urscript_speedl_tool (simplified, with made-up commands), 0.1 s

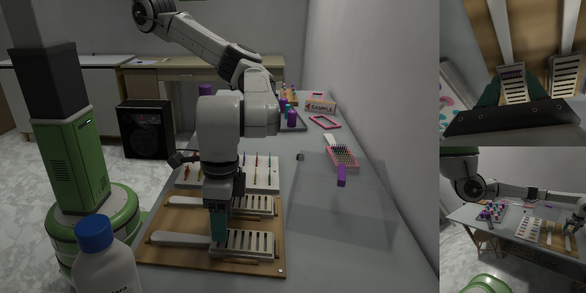R -9 402 460, 0 100 0, 15 0 99, 54. Base. Camera 1314, -1 45 89, 100 3 0

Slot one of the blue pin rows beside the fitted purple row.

speedl(in_tool([0.034, 0.153, -0.028, 0.00, 0.00, 0.00]), a=5)
rq_move(109)
set_base([0.000, 0.000, 0.00])
